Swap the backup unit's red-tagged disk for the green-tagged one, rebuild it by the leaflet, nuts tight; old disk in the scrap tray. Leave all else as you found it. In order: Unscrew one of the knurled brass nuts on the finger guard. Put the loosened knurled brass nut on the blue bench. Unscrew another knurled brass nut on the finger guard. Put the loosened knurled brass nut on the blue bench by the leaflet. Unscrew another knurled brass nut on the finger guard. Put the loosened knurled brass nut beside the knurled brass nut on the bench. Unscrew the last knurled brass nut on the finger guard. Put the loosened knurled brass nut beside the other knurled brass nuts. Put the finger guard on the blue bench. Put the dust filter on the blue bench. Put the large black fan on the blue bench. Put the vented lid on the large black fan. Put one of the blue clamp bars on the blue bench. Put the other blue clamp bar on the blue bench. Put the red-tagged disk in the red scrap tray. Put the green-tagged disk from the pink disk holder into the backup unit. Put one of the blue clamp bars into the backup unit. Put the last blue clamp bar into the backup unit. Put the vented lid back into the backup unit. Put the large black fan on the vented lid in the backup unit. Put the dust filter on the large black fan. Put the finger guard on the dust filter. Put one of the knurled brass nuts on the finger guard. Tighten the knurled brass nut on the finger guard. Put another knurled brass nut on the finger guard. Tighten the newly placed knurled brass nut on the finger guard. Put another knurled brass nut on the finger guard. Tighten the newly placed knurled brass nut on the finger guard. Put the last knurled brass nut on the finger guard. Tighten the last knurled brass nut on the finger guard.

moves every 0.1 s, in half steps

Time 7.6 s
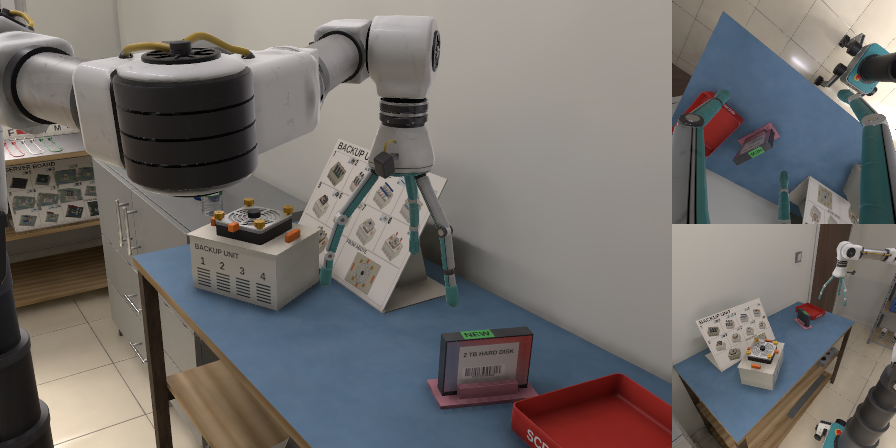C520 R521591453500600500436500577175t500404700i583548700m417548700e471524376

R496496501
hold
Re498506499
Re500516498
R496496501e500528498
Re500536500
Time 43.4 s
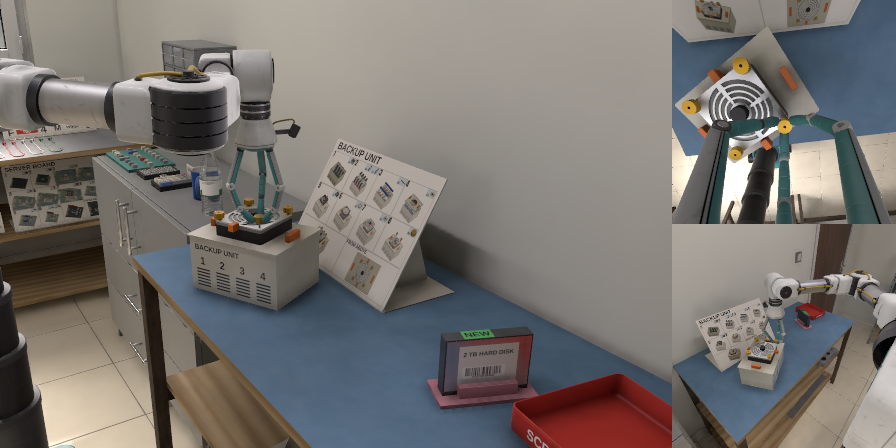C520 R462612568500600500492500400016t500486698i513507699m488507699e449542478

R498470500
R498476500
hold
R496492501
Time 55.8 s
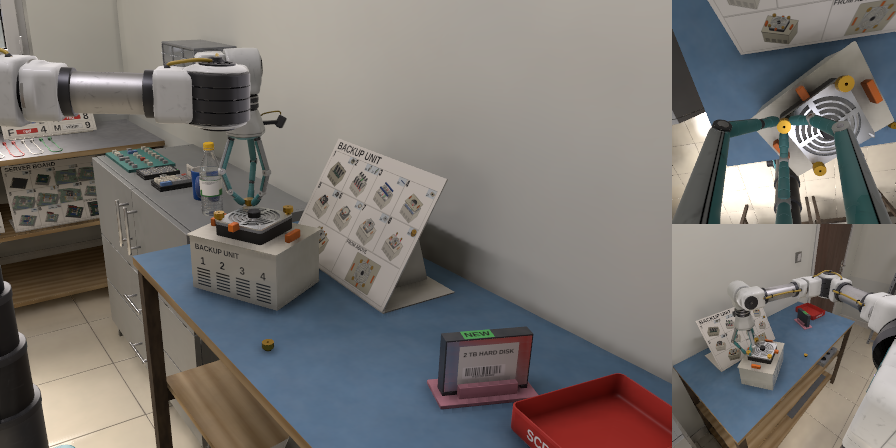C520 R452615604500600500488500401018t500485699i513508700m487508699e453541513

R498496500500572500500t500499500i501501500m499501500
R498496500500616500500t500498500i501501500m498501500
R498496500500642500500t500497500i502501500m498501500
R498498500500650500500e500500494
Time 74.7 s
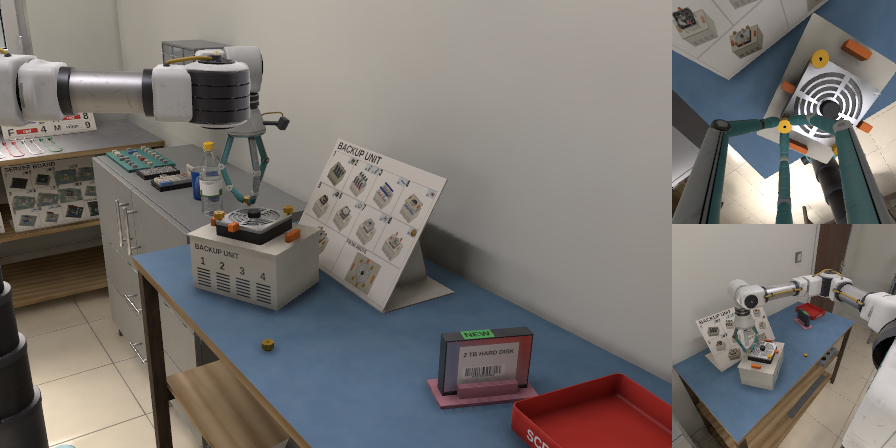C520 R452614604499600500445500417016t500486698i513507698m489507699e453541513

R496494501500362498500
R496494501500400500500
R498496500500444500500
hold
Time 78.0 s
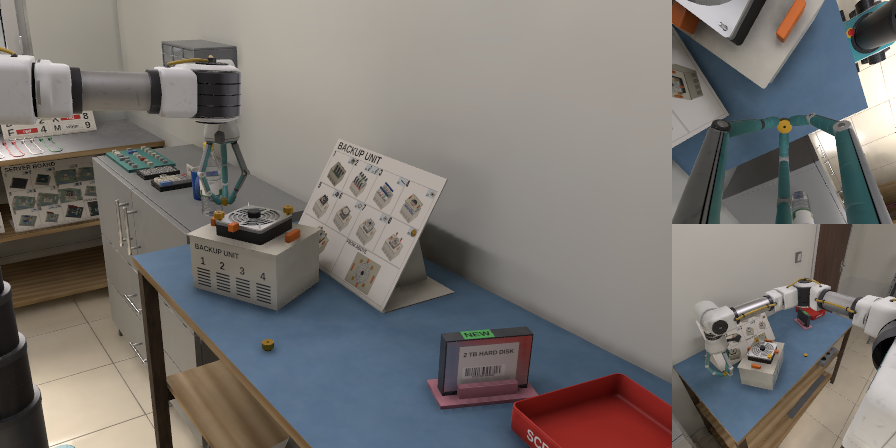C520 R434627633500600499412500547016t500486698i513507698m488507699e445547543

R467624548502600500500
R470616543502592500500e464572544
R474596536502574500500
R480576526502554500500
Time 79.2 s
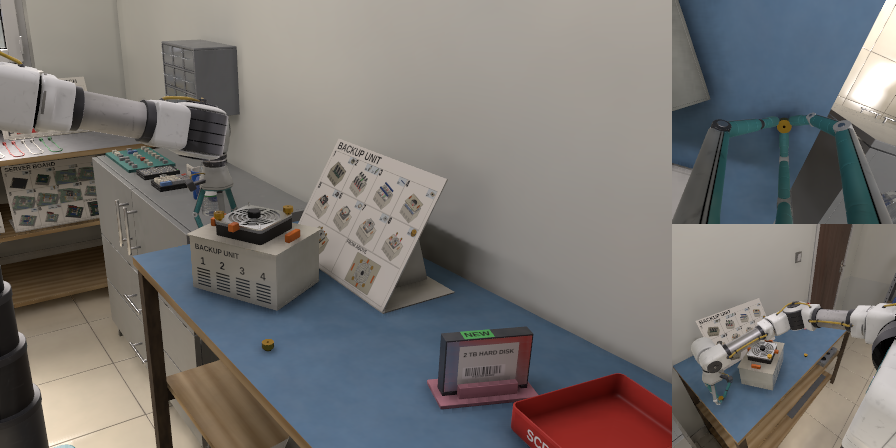C520 R427656643500600500461499592016t500485698i513507698m488507699e436565553

hold
Rt500504498i490496496m508497497
Rt500501500i497499499m503499499
Rt500499500i501500500m499500500
R498494500t500499500i501501500m499501500
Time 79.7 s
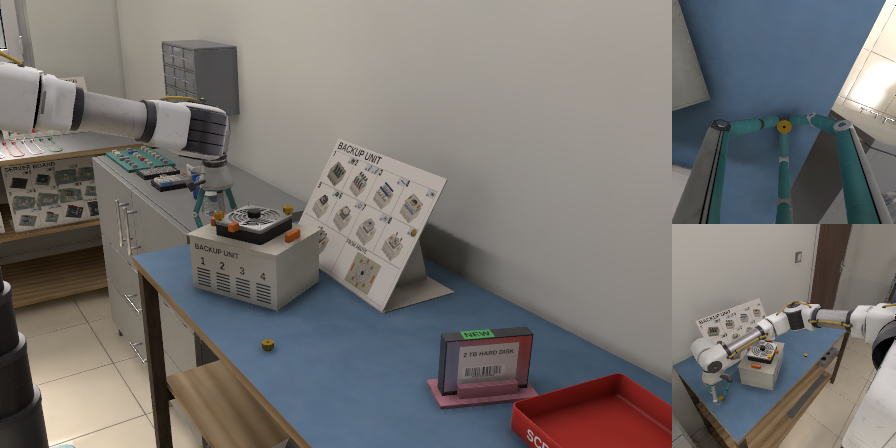C520 R427656643500600500461499592018t500485698i514508698m487508699e436565553

R498480500t500498500i501501500m499501500
R498460499498502500500t500497500i502501500m498501500
R499436490500514500500t500497500i503501500m497502500
R502416477500532500500t500498500i502501500m497502500e526460475
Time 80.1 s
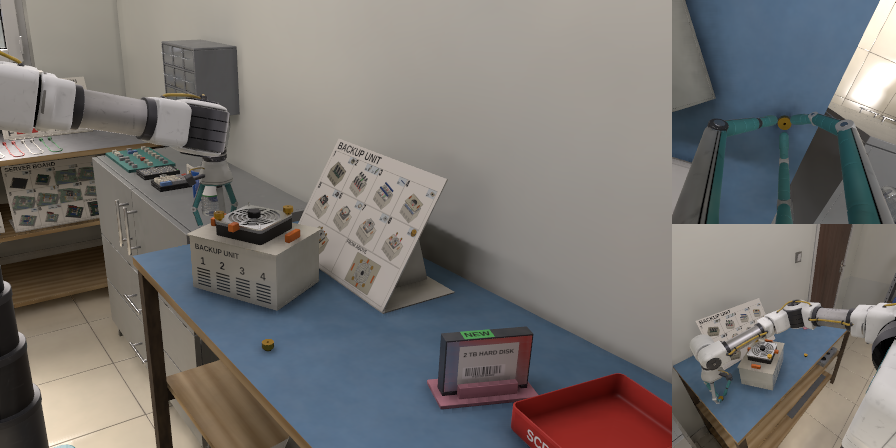C520 R427652642499600500462500593024t500481698i517509699m484509699e437563552

R506396459500554500500t500498501i502502501m497502501e537450458
R509382446498574500500t500498501
R510372435498588500500m498501500
R511370429498596500500t500499500i501501500
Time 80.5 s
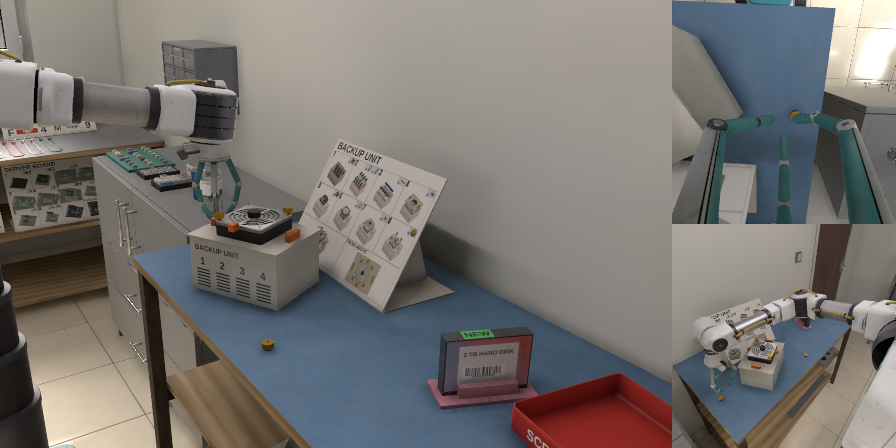C520 R429634635500600500497500600030t500479699i518511699m481511700e444554544

R512382427498598500500t500499500
R512398427498602500500e530456430
R512420420499610502500e527464427
R515432414498622500500
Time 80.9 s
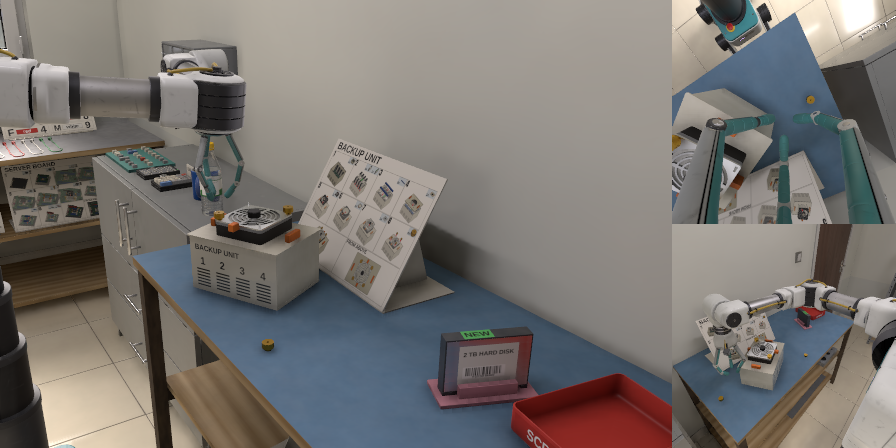C520 R432616623500600501552499585032t500478699i519511699m481511699e449547532

R514448403499632502500
R517454398498638500500
R517464397498642500500e516486395
R517470397498642500500e511488398
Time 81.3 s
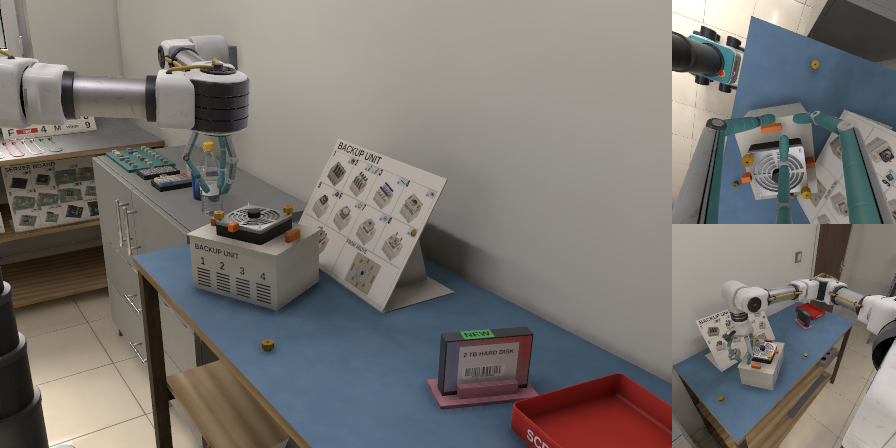C520 R435609606500600501596500527032t500478699i519511699m481511699e452544516

R515478399500640500500e506490395
R514486403500636500500e501496401
R513490414500622500500e498494412
R512492427499604502500
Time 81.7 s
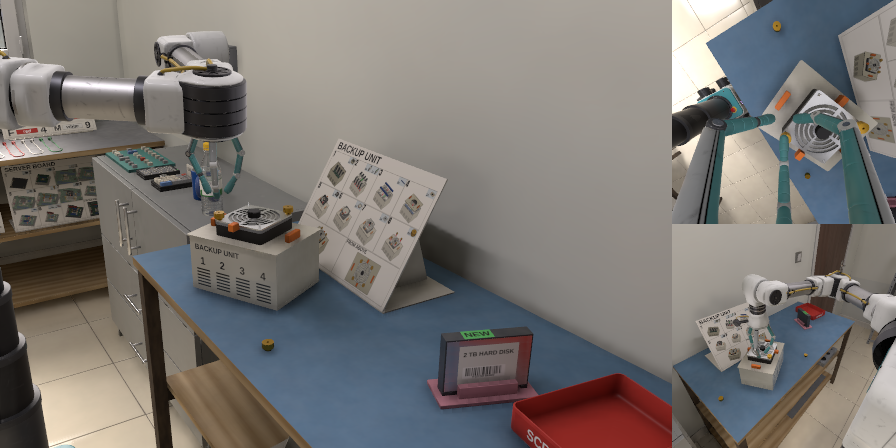C520 R438606590500600501588500452032t500478699i519511699m481511699e453543500

R509494446499578502500
R505494462498556500500
R502496477498536500500
R498496486498522500500
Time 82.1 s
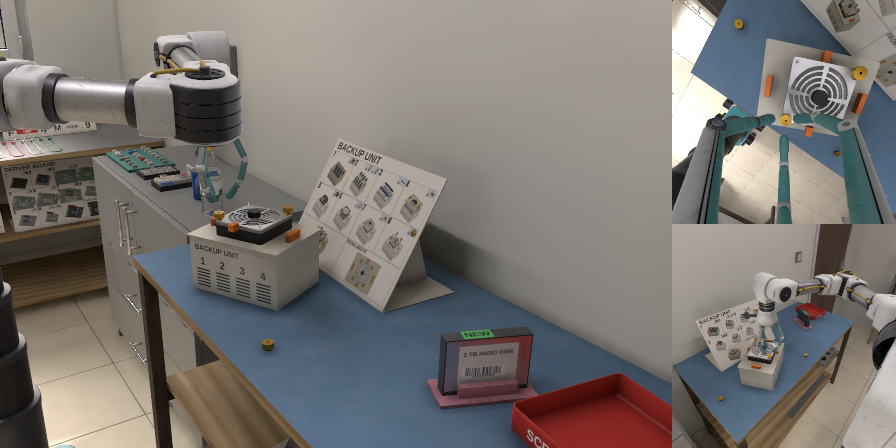C520 R439605582500600501564500423032t500478699i519511699m481511699e452542492

hold
R497498497
hold
hold
R498506500
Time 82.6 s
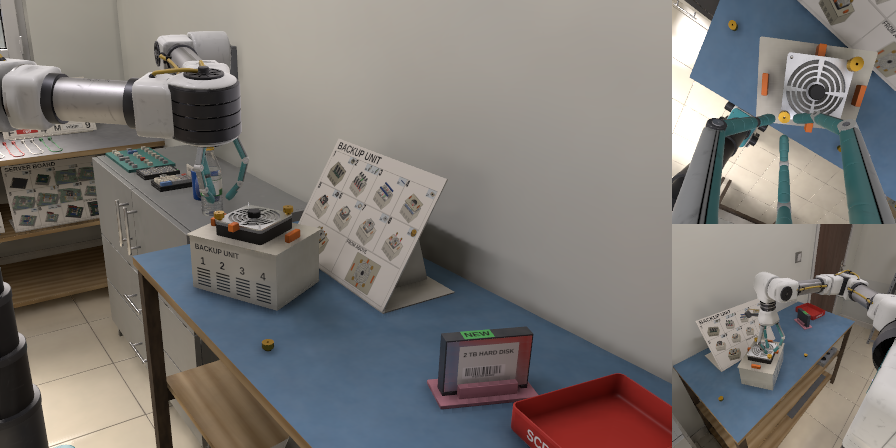C520 R439605581499600500560500420032t500478699i519511699m481511699e452542491

R498516500
R498528500500500498500
R496534501
R496536501
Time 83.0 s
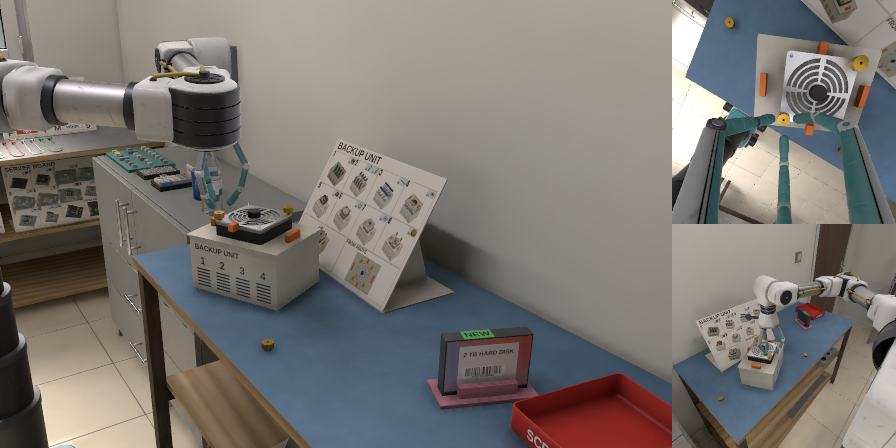C520 R440608581500600500560500420032t500478699i519511699m481511699e452544491

R496534501
R496528501
R498522500
hold
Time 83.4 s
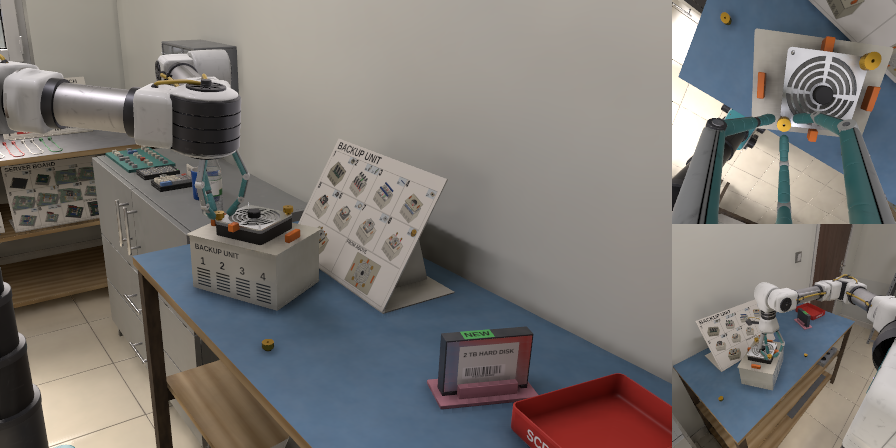C520 R439614581500600500560500420032t500478699i519511699m481511699e452547491

hold
R496500501
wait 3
Rt500502500i498499500m502499500
Rt500505500i496497500m504498500
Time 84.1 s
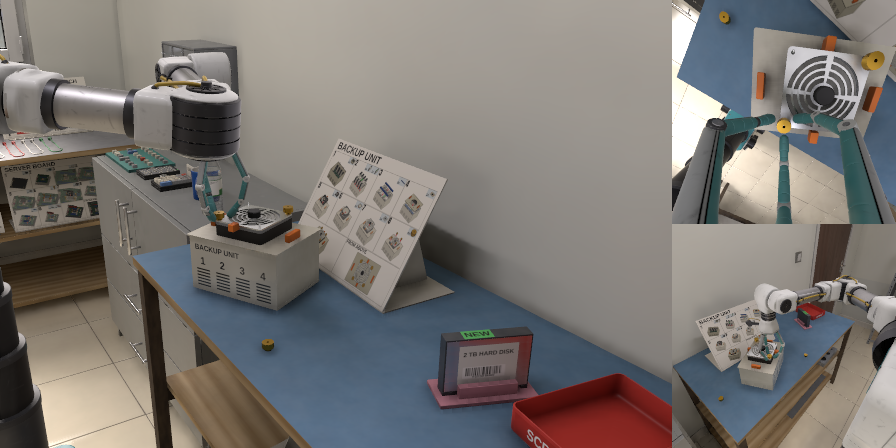C520 R439615581500600500560500420031t500479699i519511699m481511699e452548491

R498498500500498500500m504498500
Rt500505500i496498500m504498500
Rt500500501i499500500m500499500
R496498501500494500500t500505498i494496498m506496498
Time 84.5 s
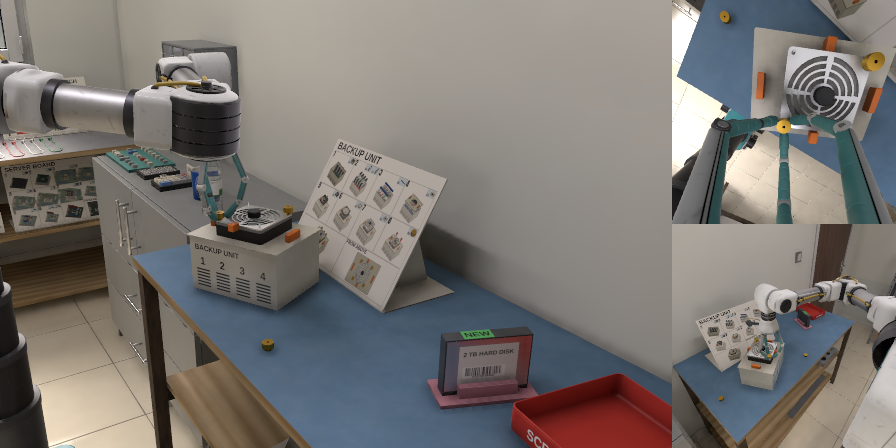C520 R439615581500600500561500421021t500484700i514509699m485509699e452548491

R496498501500470500500t500513495i484491494m515491494
R496498501500440500500t500517494i479488492m520489492
R496496501500402500500m519489492e500492492
R496496501500372500500i482486491m519489492
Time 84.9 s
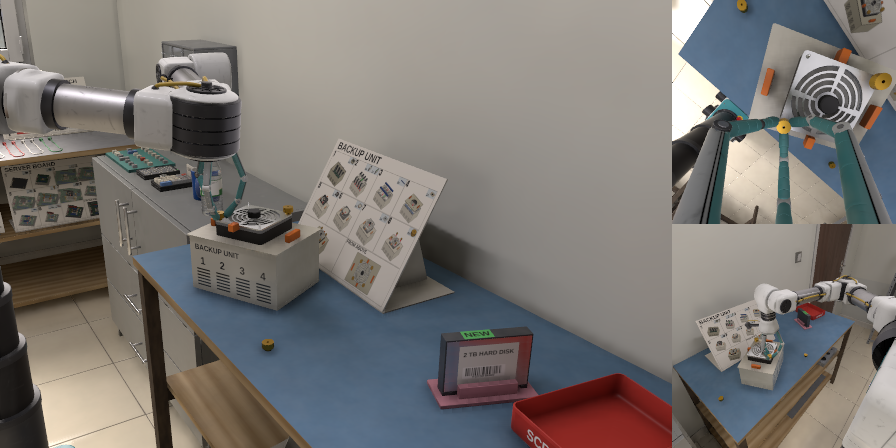C520 R439615581500600500580500440015t500486698i511509699m488507698e452548491

R496496499500352500500t500516495m520489492
R496496499500344500500t500516494i481485491
R496496499500340500500t500517494i480484490m522488491e499494490
R496496501500340500500
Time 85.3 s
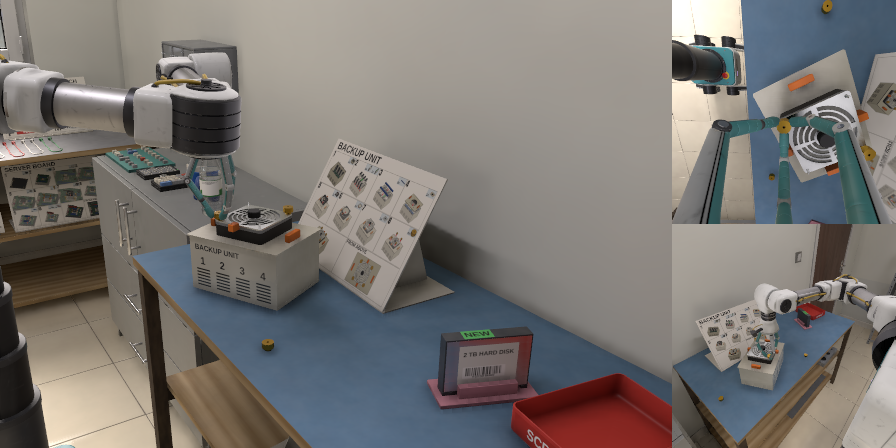C520 R439615581500600500600500509015t500486698i511508699m488507698e452547491

R496496501500340500500m522487491
R496496501500340500500e500494492
R498496500500340500500
R498496500500340500500
